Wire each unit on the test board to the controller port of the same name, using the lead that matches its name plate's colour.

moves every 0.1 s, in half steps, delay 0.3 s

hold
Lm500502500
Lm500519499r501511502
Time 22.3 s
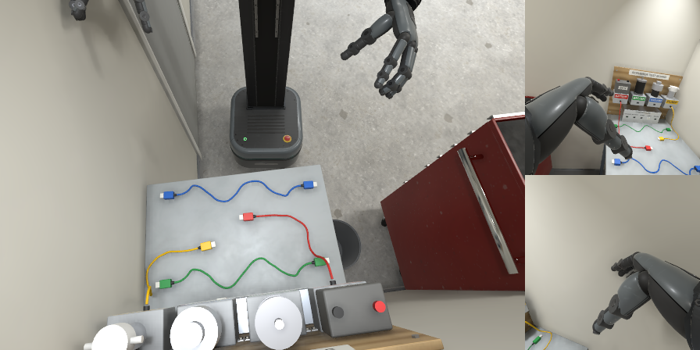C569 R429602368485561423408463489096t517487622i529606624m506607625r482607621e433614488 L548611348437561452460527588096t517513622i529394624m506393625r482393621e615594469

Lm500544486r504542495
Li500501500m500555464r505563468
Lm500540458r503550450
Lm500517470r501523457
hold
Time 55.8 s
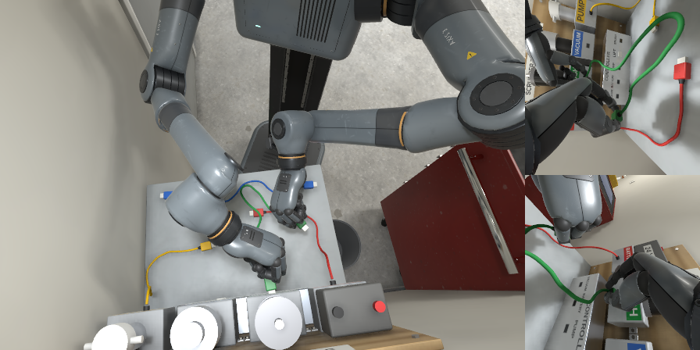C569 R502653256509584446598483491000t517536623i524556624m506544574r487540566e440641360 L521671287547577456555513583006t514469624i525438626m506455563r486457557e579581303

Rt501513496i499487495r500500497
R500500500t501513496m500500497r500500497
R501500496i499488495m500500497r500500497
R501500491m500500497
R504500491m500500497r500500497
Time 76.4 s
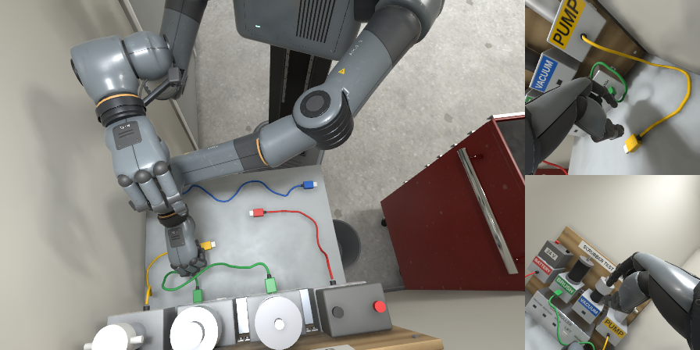C569 R467606278524581446531441426007t517530624i525563625m506544575r487540567e438653376 L459684268527596493478514596022t517480624i526427625m506456575r487460567e523613323

hold
hold
hold
hold
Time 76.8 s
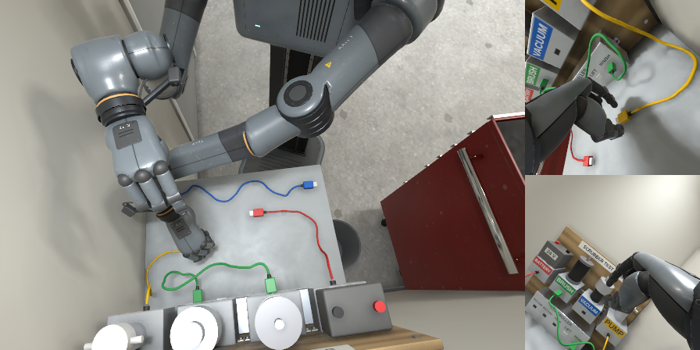C569 R467606278524581446531441426007t517530624i525563625m506544575r487540567e438653377 L460687276525597506457506590022t517480624i526427625m506456575r487460567e519614327

hold
R500502500 L500498503
R500510500e501512498 Le505502489
R500520500e501522498 L501498498e509508484
R500524500e500526497 Le509512484
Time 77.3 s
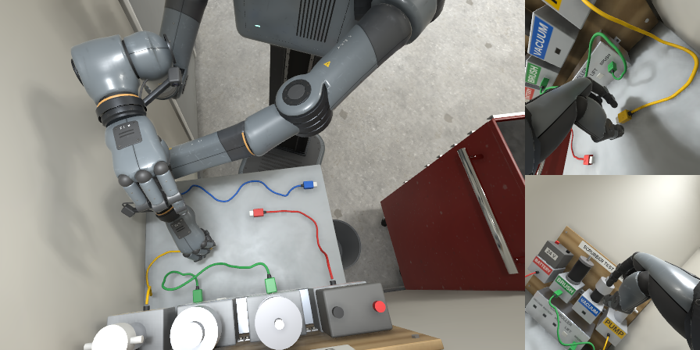C569 R467606278524581446531441426007t517530624i525563625m506544575r487540567e438653377 L460687276525597506458506590022t517480624i526427625m506456575r487460567e520614327

R500522500e500524497 Le507510487
R500518500e500518500 L500502500
Re500508500
hold
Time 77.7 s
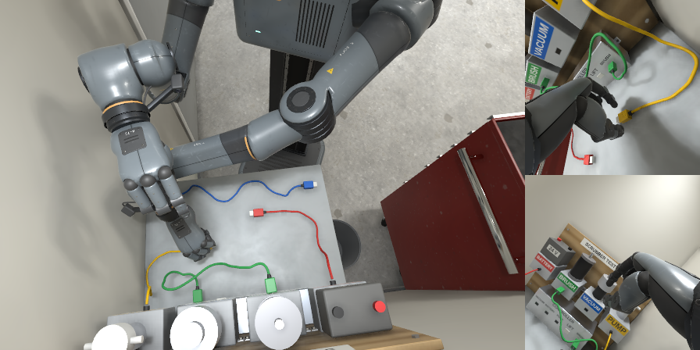C569 R467611278524581446531441426007t517530624i525563625m506544575r487540567e438658376 L460687276525597505458506591022t517480624i526427625m506456575r487460567e522616324

hold
L500500500
hold
Lt500498500i500502500
L501506498
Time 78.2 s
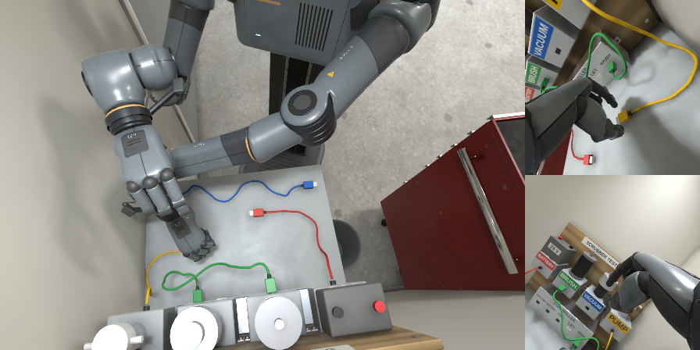C569 R467612278524581446531441426007t517530624i525563625m506544575r487540567e438659376 L460687276525597506458506590022t517480624i526427625m506456575r487460567e522617324

R502500501 L502514494
L503522492
L502526494502500501500
L501524496
L501520498500498500500
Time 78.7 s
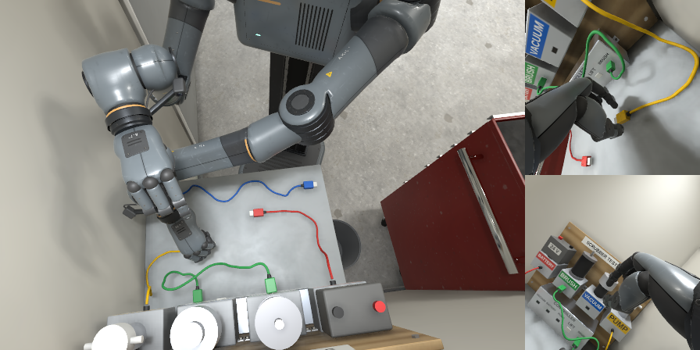C569 R467612278524581446531441426007t517530624i525563625m506544575r487540567e438659376 L461690275525597506458506590019t517478624i526429625m506456575r487460567e521619325

L503512500
hold
hold
Lt500497500i500503500
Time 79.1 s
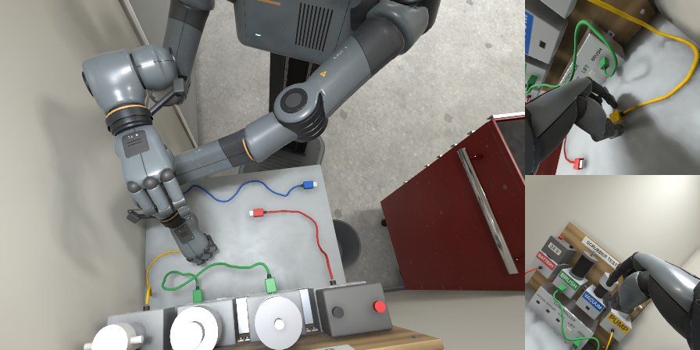C569 R467612278524581446531441426007t517530624i525563625m506544575r487540567e438659376 L461694274525597506457505590019t517478624i526430625m506456575r487460567e519622329

Lt500494500i499505500
Li499505500
Lt500494500i499506500
Lt500495500i499506500
Lt500494500i499506500
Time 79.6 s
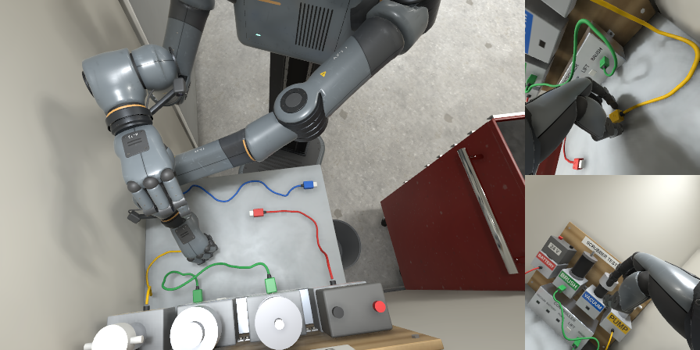C569 R467612278524581446531441426007t517530624i525563625m506544575r487540567e438659376 L461694274525597506457505590014t517474624i525432625m506456575r487460567e519622328

Lt500499499i500503499
Lt501495498i500506498m500500499
Lt501491497i499510496m500500497r500500497
Lt501488497i499512496
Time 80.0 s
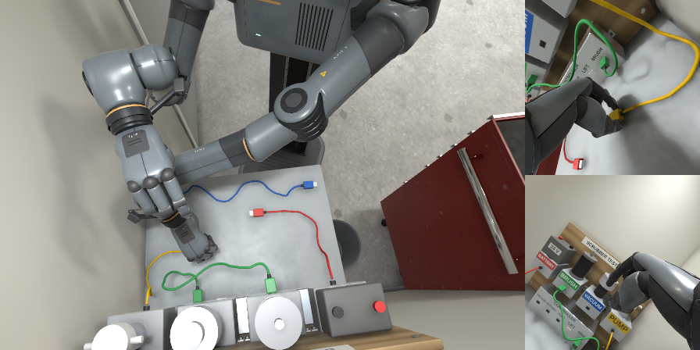C569 R467612278524581446531441426007t517530624i525563625m506544575r487540567e438659376 L461694274525597506457506590007t516469624i525436626m506456575r487460567e519621328

Lm500500497r500500497
Lt502489497m500500497r500500497
Lt503490497m500500497r500500497
Lm500500497r500500497
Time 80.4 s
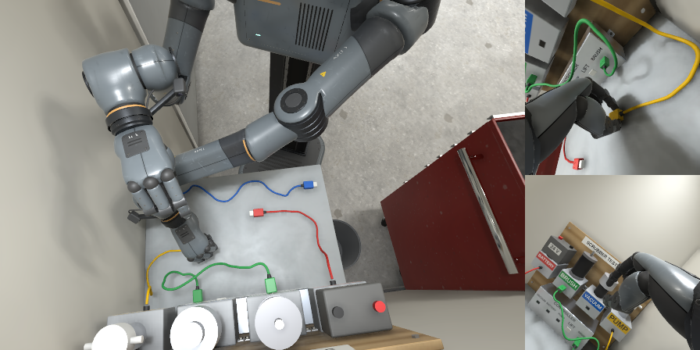C569 R467612278524581446531441426007t517530624i525563625m506544575r487540567e438659376 L461694274525597506457505590006t515469623i525437625m506456572r487460564e519622329

hold
L500500500501502498500t503491498i499510497m500500497r500499497
L499502502501510496500t503492498i499509497m500500497
L499502502501518491500t502494499i499507498m500500497r500499498
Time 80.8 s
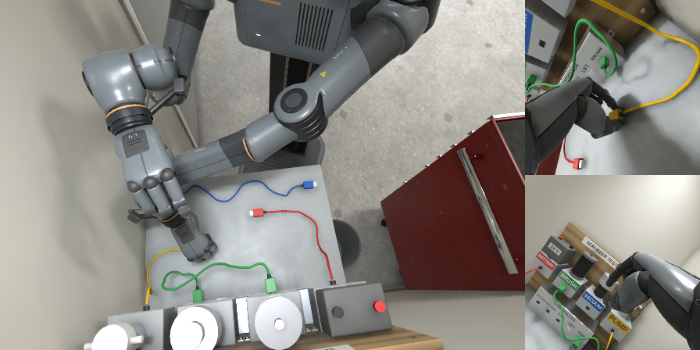C569 R467612278524581446531441426007t517530624i525563625m506544575r487540567e438659376 L461694274525597506457505590006t516469623i525437625m506456568r487460560e519622329

L499502502502526487500t502495499i499506499r500499499
L499504502503532485500m500499500r500499500
L500504503502532484500m500500501r500500501
L499504504500532483500t501494499
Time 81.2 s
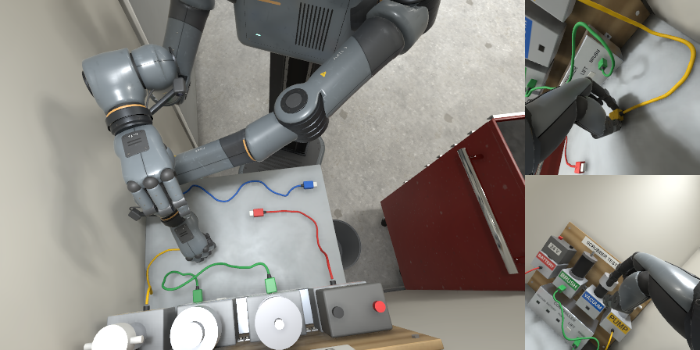C569 R467612278524581446531441426007t517530624i525563625m506544575r487540567e438659376 L461694274531595504466507594006t516469623i525437625m506456565r487458558e519621328

L500502503499534484500
L499502504499534484500
L500502503499532484500
L502502504496532485500
